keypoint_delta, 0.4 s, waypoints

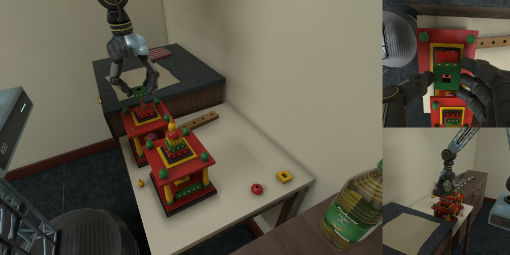R -202 327 625, 1 100 1, 91 -1 41, 42, tips 0 -33 176, 30 31 178, 0 33 178, -30 29 178. Base. Camera 1364, -4 63 77, 100 7 0

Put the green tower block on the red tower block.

R500529500514500507487500495t500507498i500496499m500493498r500497499 B500500500
